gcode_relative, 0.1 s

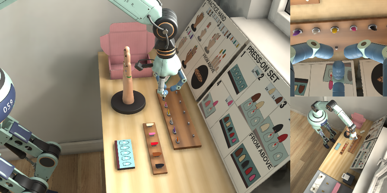R 610 41 116, 9 3 -100, 34 94 6, 18, tips 0 -17 133, 15 9 133, -15 8 133. Camera 586 -786 747, -5 78 -62, 100 8 2

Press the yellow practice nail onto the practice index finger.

G91 G1 X0.6 Y-0.8 Z-5.8 A-0.5 B0.2 C1.3 S17.6
